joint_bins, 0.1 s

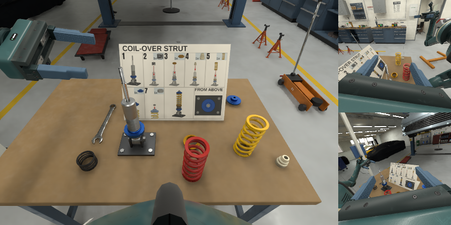R joints 2 53 79 135 -58 84 2, 252 -332 479, 77 64 -7, 64 -77 2, 110. L joints 35 42 -1 112 -62 78 -51, 421 167 372, 12 -98 -17, -96 -8 -26, 87. Torso joints 311. Base. Head 0 45. Camera 111 0 521, 71 0 -71, 0 -100 0

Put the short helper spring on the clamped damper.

128 128 128 128 128 128 128 255 111 134 136 138 122 121 134 202 128 128 128 128 128 128
